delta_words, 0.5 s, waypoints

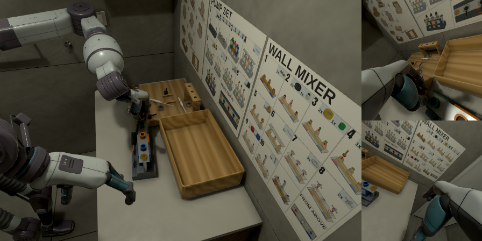R -184 501 264, 1 100 0, 99 -1 12, 119, tips 21 -14 152, 30 130 154, 6 130 154. L -161 685 746, -1 100 -1, -40 -2 -92, 19, tips 22 -38 153, 33 -78 154, 9 -78 154. Camera 1711, 2 69 72, 100 -2 0

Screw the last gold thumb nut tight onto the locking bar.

R right 1t500500500i500500500m500500500 L away 1 cw 30 close 15t500495499i500502500m500504499
